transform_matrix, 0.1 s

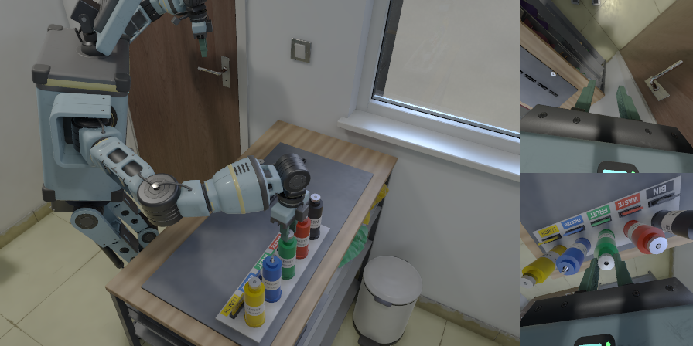R 498 -560 190, 0 0 -100, 76 65 0, 27. L 404 267 358, 8 -1 -100, 17 99 0, 39. Base. Camera 242 -1277 1025, 18 75 -64, 97 -24 0
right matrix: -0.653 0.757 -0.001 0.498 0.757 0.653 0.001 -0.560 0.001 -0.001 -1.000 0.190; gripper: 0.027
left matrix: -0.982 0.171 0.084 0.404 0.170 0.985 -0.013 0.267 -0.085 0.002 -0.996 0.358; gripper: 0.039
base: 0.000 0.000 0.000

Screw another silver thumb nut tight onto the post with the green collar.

right matrix: -0.519 0.855 -0.001 0.498 0.855 0.519 0.001 -0.560 0.001 0.000 -1.000 0.186; gripper: 0.017
